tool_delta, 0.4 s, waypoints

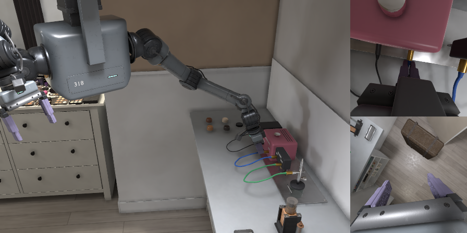R -403 423 770, 27 96 -10, -64 10 -76, 94. L 411 908 1351, 34 94 2, 7 0 -100, 7. Base. Camera 962, -1 46 89, 100 3 0

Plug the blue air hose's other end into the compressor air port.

R500500500 L500500500500500500493 B500500500
